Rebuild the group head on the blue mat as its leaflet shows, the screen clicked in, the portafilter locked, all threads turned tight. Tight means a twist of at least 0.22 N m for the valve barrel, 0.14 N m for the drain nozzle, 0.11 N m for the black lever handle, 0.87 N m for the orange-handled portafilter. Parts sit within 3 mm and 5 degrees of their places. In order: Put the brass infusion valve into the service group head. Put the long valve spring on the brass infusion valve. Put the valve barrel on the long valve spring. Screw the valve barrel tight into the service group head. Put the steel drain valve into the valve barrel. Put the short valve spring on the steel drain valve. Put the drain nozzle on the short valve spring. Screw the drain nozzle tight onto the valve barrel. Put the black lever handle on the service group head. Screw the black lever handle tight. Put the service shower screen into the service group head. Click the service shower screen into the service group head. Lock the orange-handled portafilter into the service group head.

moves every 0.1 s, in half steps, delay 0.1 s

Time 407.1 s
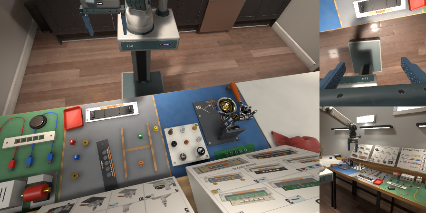C560 R457596383500600500401500488110e477504463

hold
B505500502
B518500506
B535500512
B545501516
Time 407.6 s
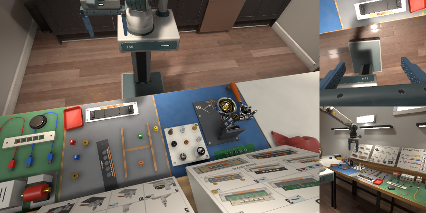C560 R458596379500600499401500487110e478504460

B546501517
B537501513
B521500506
hold
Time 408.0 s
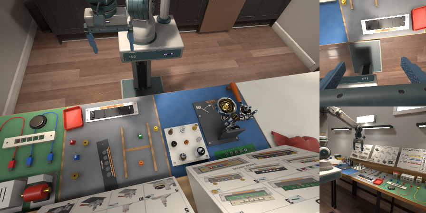C560 R465596360500600500401500483110e481504442

hold
hold
hold
hold
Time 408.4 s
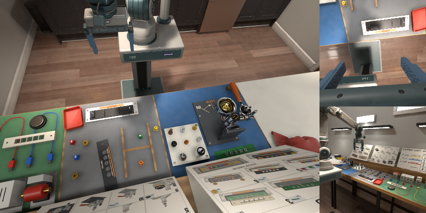C560 R465596360500600500401500483110e481504441

hold
R502494481493500499500
R503490458484502497500
R504484436474502497500
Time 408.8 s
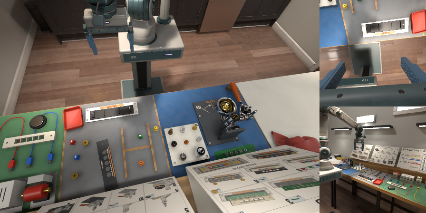C560 R465595358500600496401500483110e481504441

R505478419468502497500
R508474408465504495500
R508474405463504495500
R506472404461504494500
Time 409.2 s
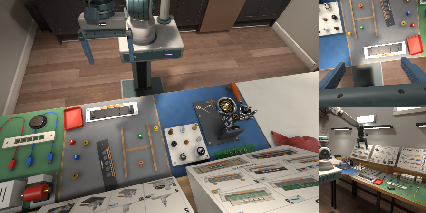C560 R467591340503597474401499486110e481505438

R508470405461502494500
R507470403463504495500
R506472404461504497500
R507472410463504495500
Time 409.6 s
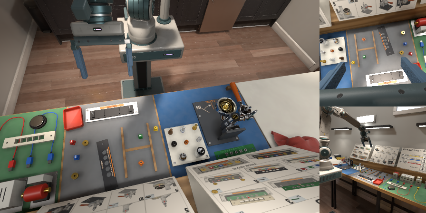C560 R468585320506586449401499488110e481505433

R506472420465502495500
R505478437474502497500
R503486456481502498500
R502494478490500500500
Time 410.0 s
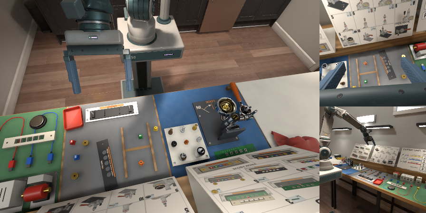C560 R469580305507573432400500490110e480506427

hold
R500498500
hold
R503502500500500500495
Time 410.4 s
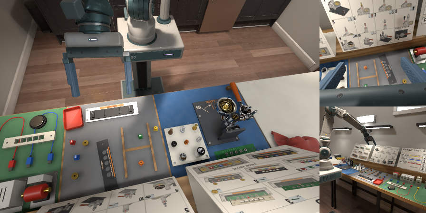C560 R470579303507571430400500490110e480506426

R516514503504500501500
R535530508512500502488
R557550513519498502500
R574564517526496503489
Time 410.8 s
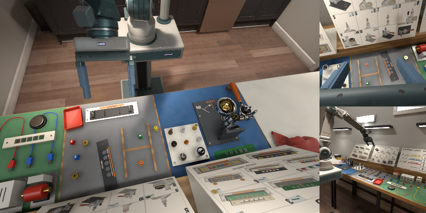C560 R474583304506575434400500490094e480506425

R584572517530496504500
R587572517530496504488
R586572519530496504500
R584572520530496504489
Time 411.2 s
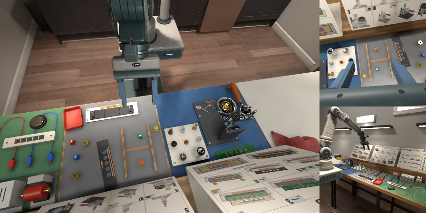C560 R492599308506587451401499487071e484508417

R586572519529496506500
R587572520529496506489
R587572520529496503500
R584572520529498503488
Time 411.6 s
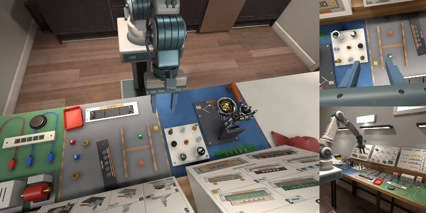C560 R510614313503596471401498484049e492513406

R584572520530496504500
R583572519530496504493
R580576516526496503500
R575580515520498501500
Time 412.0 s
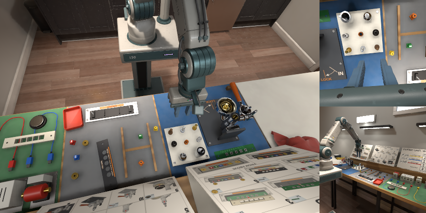C560 R528629317501600492402499481030e502521393

R571586514512498502500
R564588511
R561588508
R553584508
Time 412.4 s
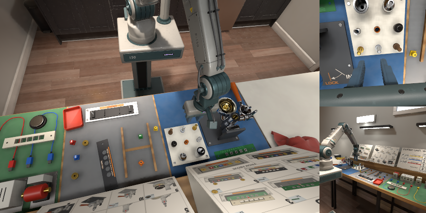C560 R543648319499600500402499480030e512533383

R540568505
R529546503
R513522503
R504508501
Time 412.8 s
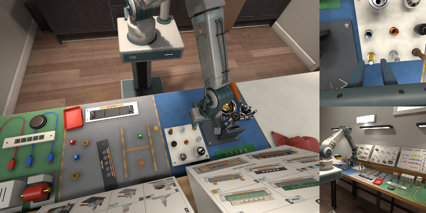C560 R550661321499600500402499480030e520542378

hold
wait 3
R499498502
hold
hold
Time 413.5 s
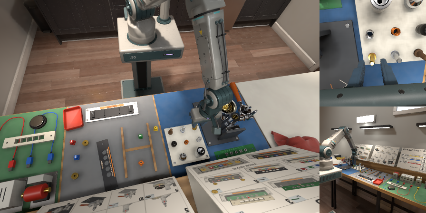C560 R551661321500600499402499480030e520542378

R498500499
hold
hold
R501512506501500498500
R501526511
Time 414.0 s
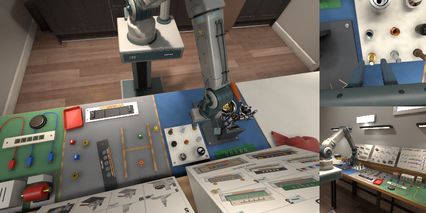C560 R550661320500600499402499480030e520542378

R502534510
R502530504
R500518500
hold
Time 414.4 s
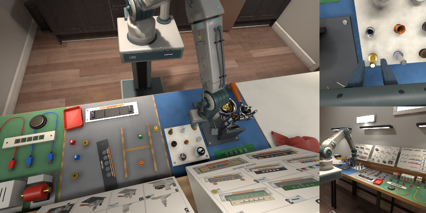C560 R551667322500600500402500480030e521545376

hold
R500498500500500500477
hold
hold
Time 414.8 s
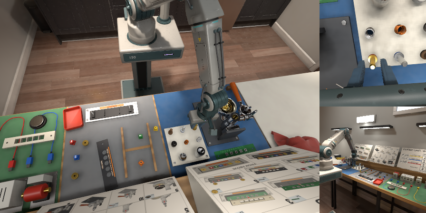C560 R551668322500600500402500480029e521545376

hold
hold
R500500500500500500495
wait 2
R500478500
R500456500
R504438501
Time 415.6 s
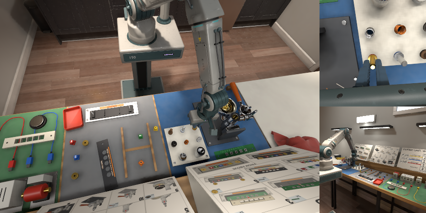C560 R551666322500600500402500480011e521544376

R512432502
R523418501
R531406500
R540400502
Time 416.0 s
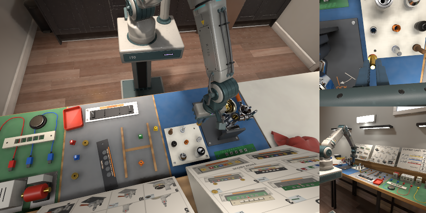C560 R553652322500600500402500480011e519537382

R551406501
R567426500
R585448500
R595476501
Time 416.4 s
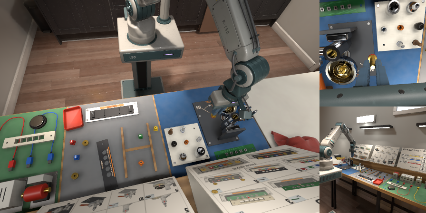C560 R564632322500600500402500480011e521533387

R595498501
R577508501
R553506502
R526502500
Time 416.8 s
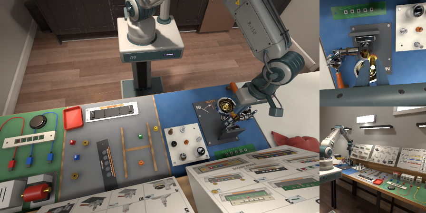C560 R583630323500600500402500480011e530540386

hold
hold
hold
R500502500
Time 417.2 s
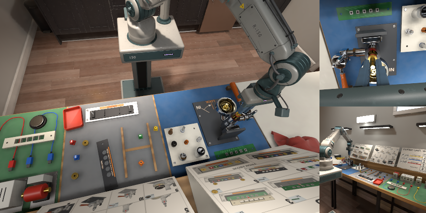C560 R586630323500600500402500480011e532542386

R500506500
R500510500
R497512500
R497512500
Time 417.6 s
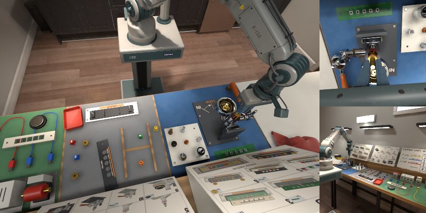C560 R586632323500600500402500480011e532543386

R500510500
R500510500
R500512500
R500512500
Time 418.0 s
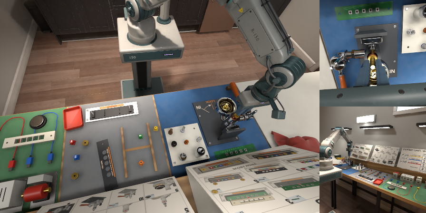C560 R586634323500600500402500480011e533543385

R500510500
R500510500
R500510500
R500510500
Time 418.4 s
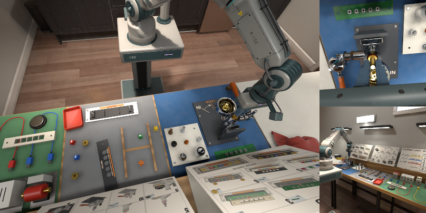C560 R586637323500600500402500480011e533544385

R500512500
R500512500
R498512499
R497510500
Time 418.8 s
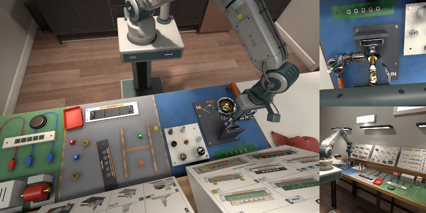C560 R586639323500600500402500480011e533545384

R499510502
R500510500
R500512500
R500510500
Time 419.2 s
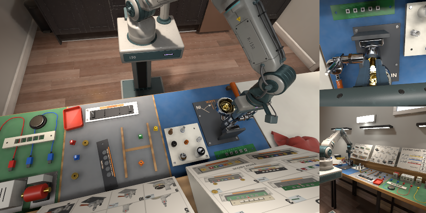C560 R586642323500600500402500480011e534546384

hold
hold
R500500500
hold
hold
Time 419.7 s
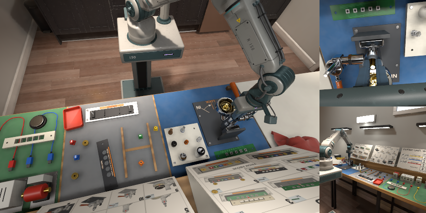C560 R586642323500600500402500480011e534547384

hold
R500500500500500500512
hold
hold
hold
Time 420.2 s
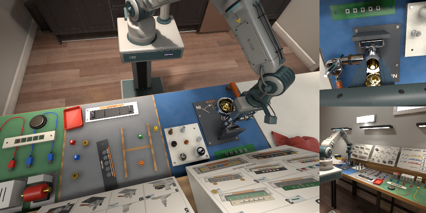C560 R586642323500600500402500480023e534547383

R498494499500500500510
R497478500
R488466495500500500503
R463472485
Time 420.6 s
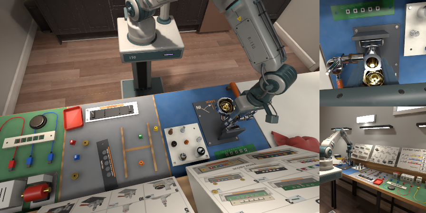C560 R586639323500600500402500480036e534546384

R438486472
R421498464
R415510461
R420530462
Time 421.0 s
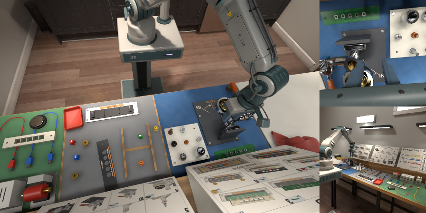C560 R573637316500600500402500480036e527542382

R427550466
R442570473
R456582482
R467584486
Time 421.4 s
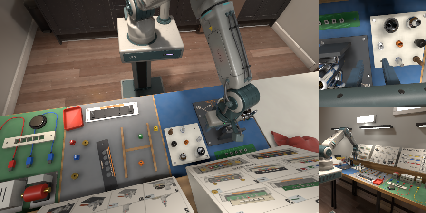C560 R559649310500600500402500480036e521544377

R475576490
R482558490
R489538494
R494516498
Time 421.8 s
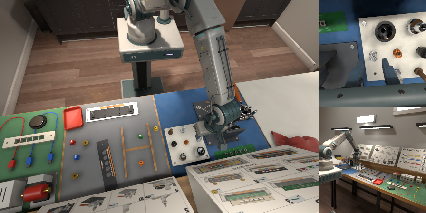C560 R554663308500600500402500480036e521552371

hold
R500500500
hold
R502504501
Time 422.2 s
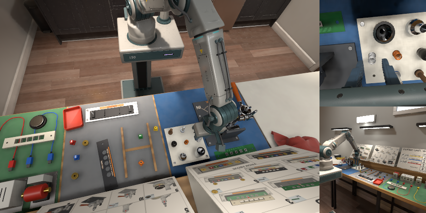C560 R553665307500600500402500480036e521553370

R502518501
R502532501
R501536498
R501530498499500502500
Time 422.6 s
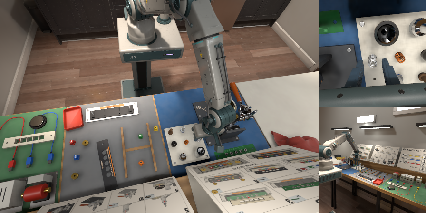C560 R554669308500600500402500480036e522555369

R500518500
hold
hold
R499498502500500500477
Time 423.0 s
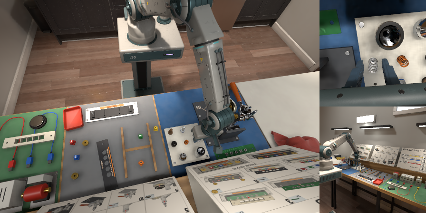C560 R554672307499600500402499480036e523558368

hold
hold
R500500500
hold
R500500500500500500495
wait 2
R500478500
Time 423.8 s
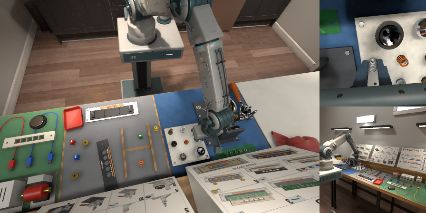C560 R554672308499600500402499480017e523557368

R502454501
R505434504
R511426506
R519410508
